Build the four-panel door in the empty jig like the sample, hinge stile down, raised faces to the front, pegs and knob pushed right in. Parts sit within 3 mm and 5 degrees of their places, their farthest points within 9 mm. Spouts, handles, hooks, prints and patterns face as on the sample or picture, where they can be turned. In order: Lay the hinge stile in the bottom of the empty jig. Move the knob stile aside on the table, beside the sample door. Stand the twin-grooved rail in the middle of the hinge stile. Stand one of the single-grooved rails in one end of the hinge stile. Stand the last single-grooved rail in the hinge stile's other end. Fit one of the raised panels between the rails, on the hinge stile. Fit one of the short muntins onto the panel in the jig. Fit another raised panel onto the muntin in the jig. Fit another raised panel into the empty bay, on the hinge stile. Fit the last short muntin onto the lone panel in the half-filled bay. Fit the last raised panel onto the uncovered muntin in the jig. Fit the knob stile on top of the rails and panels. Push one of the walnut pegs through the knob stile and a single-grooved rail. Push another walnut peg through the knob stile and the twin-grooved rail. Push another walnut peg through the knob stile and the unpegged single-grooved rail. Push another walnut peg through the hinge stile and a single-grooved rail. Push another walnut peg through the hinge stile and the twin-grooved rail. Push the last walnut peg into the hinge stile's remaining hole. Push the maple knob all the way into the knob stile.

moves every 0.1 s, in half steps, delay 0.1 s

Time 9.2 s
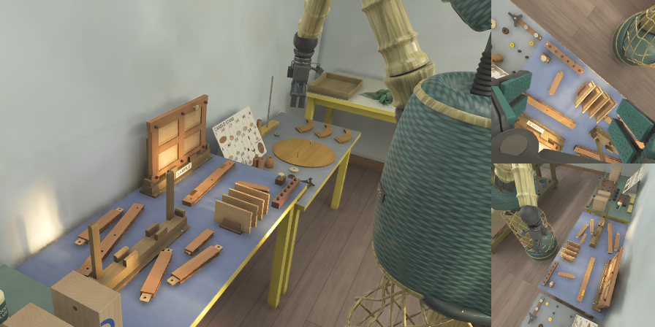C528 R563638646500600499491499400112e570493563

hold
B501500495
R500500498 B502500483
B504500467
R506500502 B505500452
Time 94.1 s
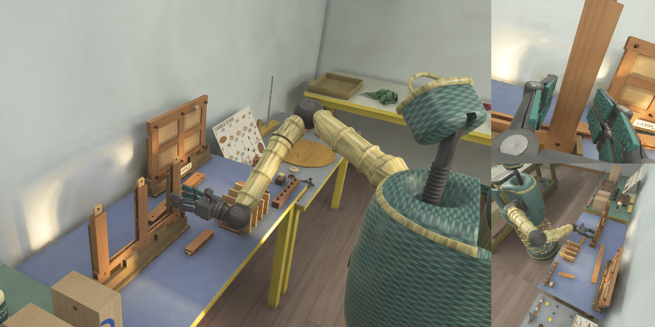C528 R463709578411501546546499589056e573643633

R545500488487500475500
R544498492484500469500
R542496498482500467500
R542496502482500467500
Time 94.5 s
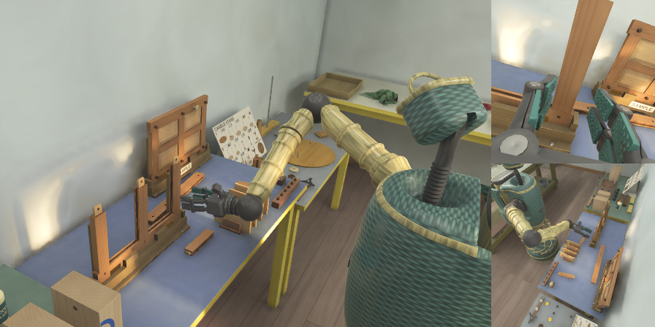C528 R473709575414523545546499589056e580638637

R544494506482500467500
R542494508482500467500
R543494510482500467475
R543496512482500465500
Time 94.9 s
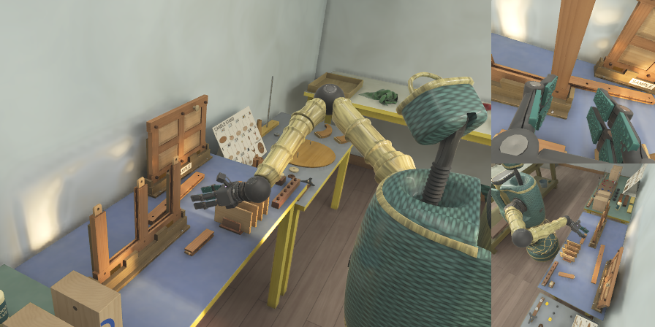C528 R482708577422549540546500589056e592630641

R543496512482500465500
R541496514482500467500
R541496516482500467500
R541496516482500465500
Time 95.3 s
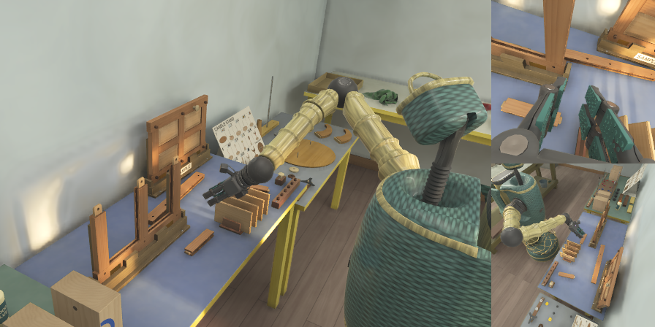C528 R492707580438571532545500589031e603623643

R541498516482500465500
R541500516482500465500
R541502518482500465500
R541502518482500467500
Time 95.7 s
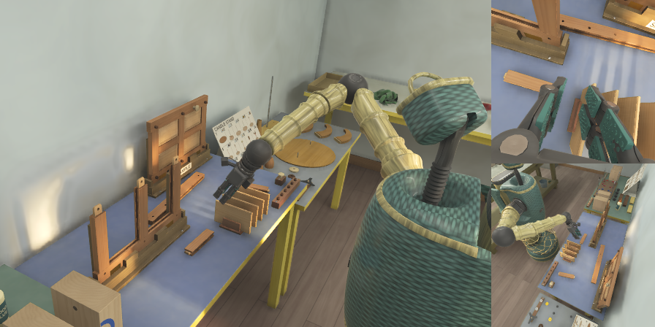C528 R501707583458588521545500589031e612620645

R541506520482500467500
R539514520482500465500
R535520518482500465500
R527526513484500469500
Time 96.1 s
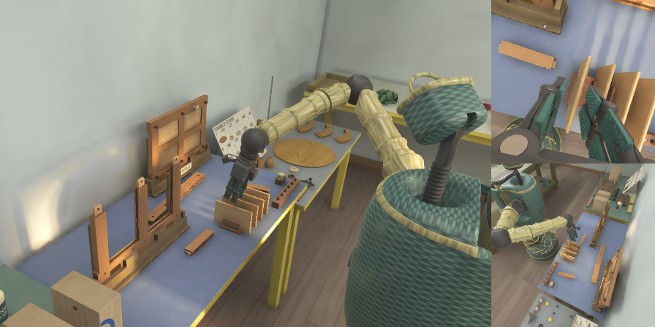C528 R510709587481598507545502589031e618621647

R519528509487500473500
R510520505491500480500
R504512502495500488500
hold
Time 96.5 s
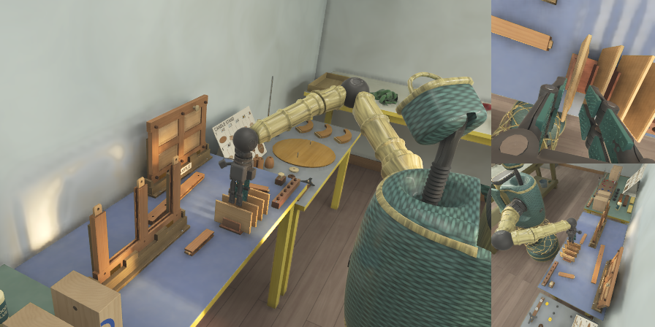C528 R514714589498600498545502589031e616624647

hold
R498500500
hold
hold
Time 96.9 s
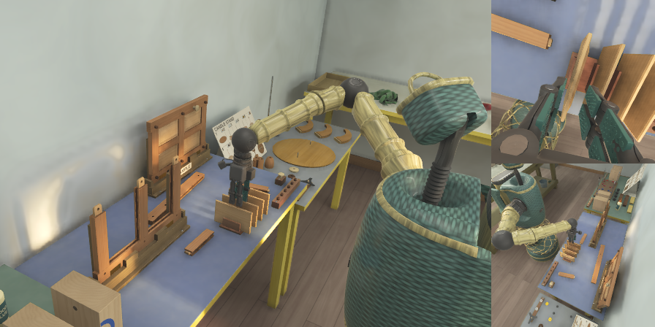C528 R513714589500600498545502589031e615625647

hold
R500506498
R500516500
R500526500
R500532500
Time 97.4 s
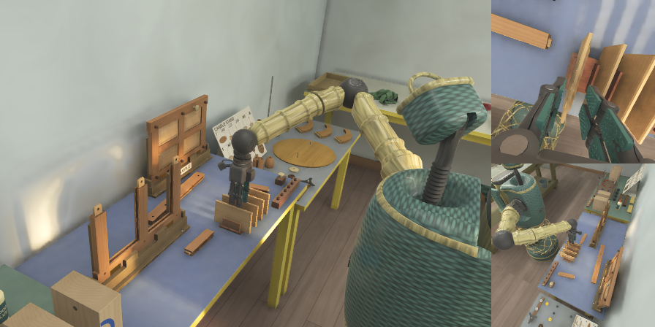C528 R513716589500600498545502589031e614625647

R500534498
R500534498
R500532500
R500528500
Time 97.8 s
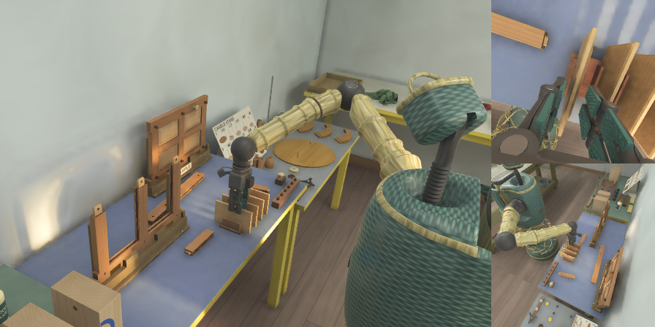C528 R513723589500600498545502589031e612628648

R500520500e496516504
R500512498
hold
hold
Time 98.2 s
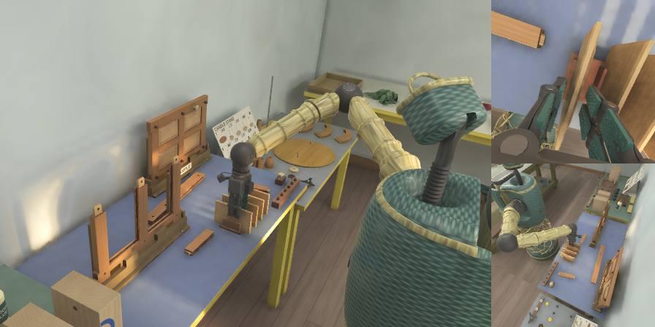C528 R513728589500600498545502589031e611630648

R500500500
hold
R500500500500500500469
hold
hold
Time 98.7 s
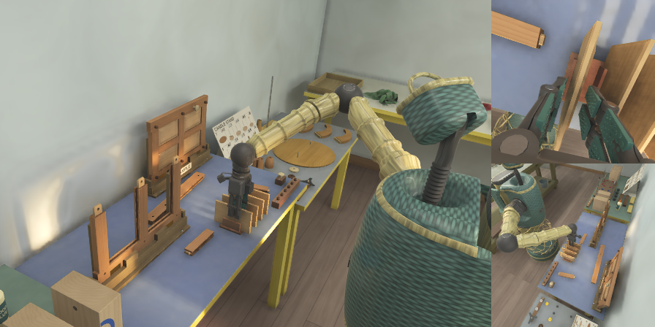C528 R513728589500600498545502589031e611631648

hold
hold
hold
R500494498
R500488498
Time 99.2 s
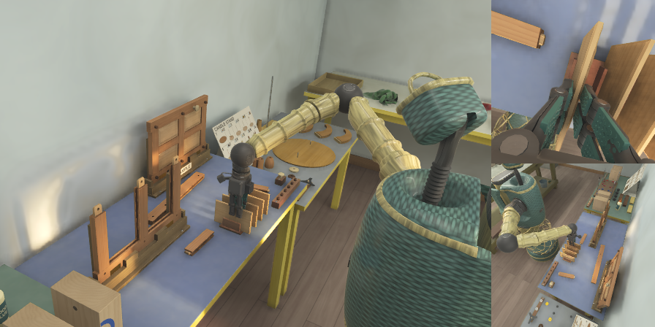C528 R513728589500600498545502589013e611630648

R500472498
R500458500
R500446498
R498440496500504500500
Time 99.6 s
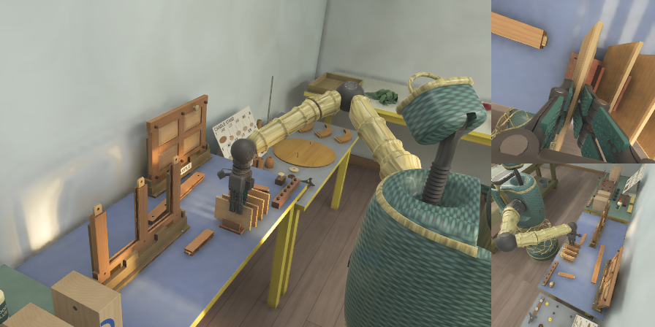C528 R513722589500600498545502589013e612628648

R489426485500514500500
R478418471500524498500
R464416456502530498500
R455422444502534500500e452452461
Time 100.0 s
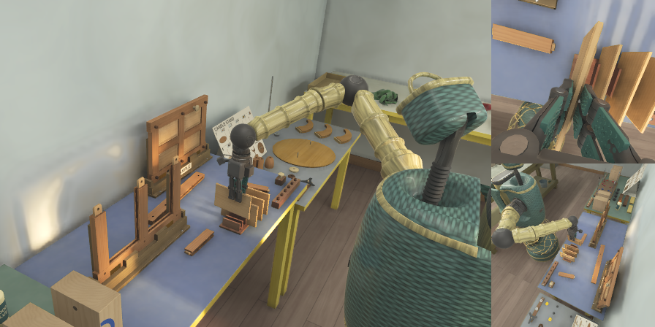C528 R511707586500600498554502584013e613620645

R451430437500536500500
R448434435500534500500
R444436433500534500500
R442440431500534500500
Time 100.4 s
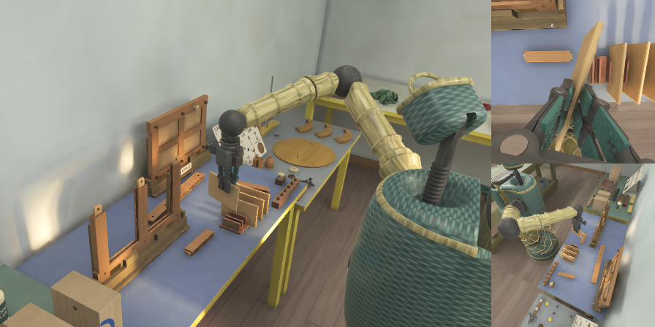C528 R501691573500600499574501567013e601609635

R440442431502534500500
R440444433502534500500
R440446431500536500500e440466435
R438448431500536500500
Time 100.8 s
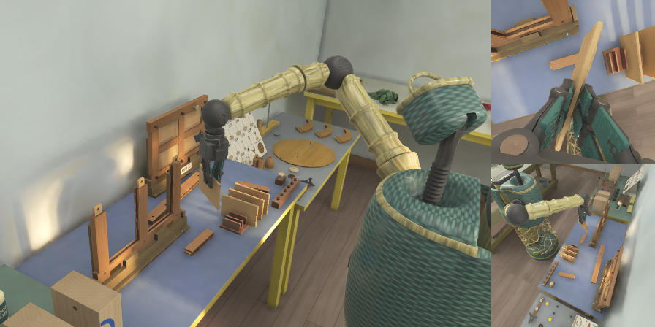C528 R488679558501600500589499546013e588599621

R436450431500534502500
R436450431502534502500
R436452431502534500500
R432454432500534500500
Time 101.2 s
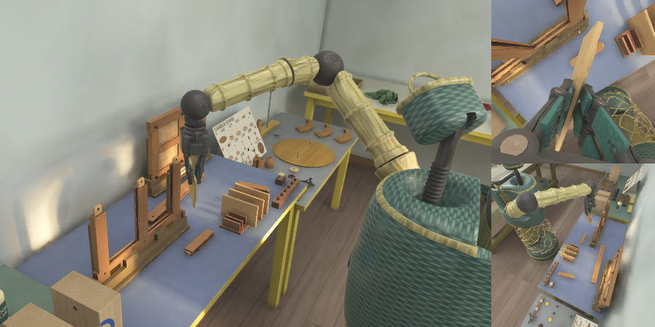C528 R474668543501600501598499520013e575592605

R430456434500534502500
R428456436502534502500
R426458436502534502500
R423462438502534502500
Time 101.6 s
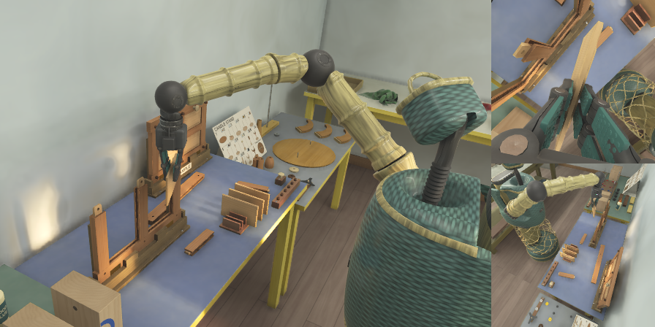C528 R459658529502600501600498494013e563588585

R419466444502534502500
R415470450502534502500
R410480467502532502500
R411494485502530502500
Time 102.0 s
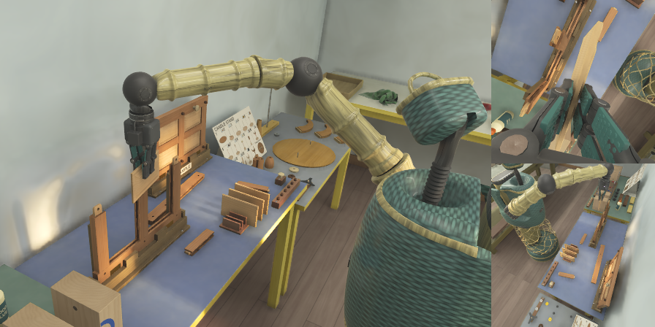C528 R441650516502600502595499468013e550591564

R430506504500520502500
R453512517500508502500
R475510517
R488506509
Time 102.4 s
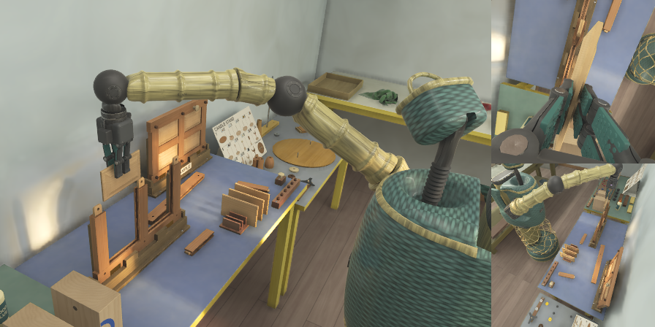C528 R425650515502600502589499454013e539602550

R496502502
R498500502
hold
hold
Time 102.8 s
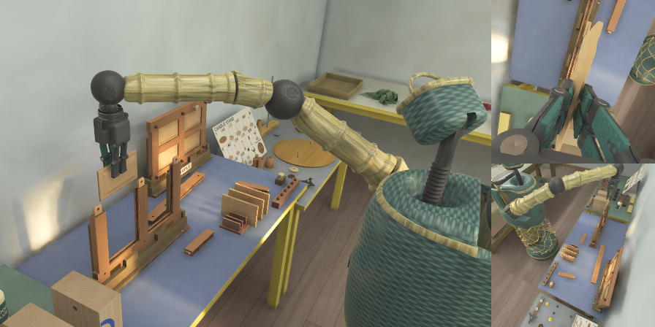C528 R423651516501600502589500454013e538603550

R500504500
R500510500500500498500
R500514500
R500514500498500498500
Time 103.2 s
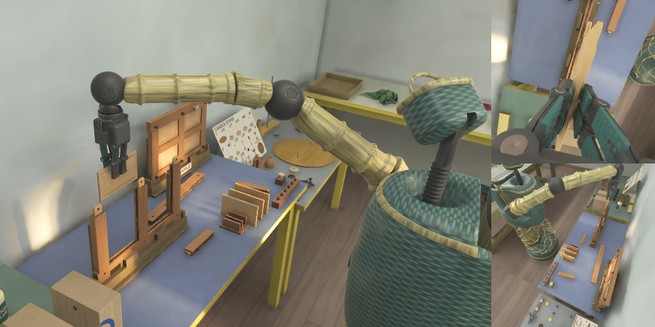C528 R423652517502600502589499454013e537604550

R502514500
R502518500
R500522500
R500522498
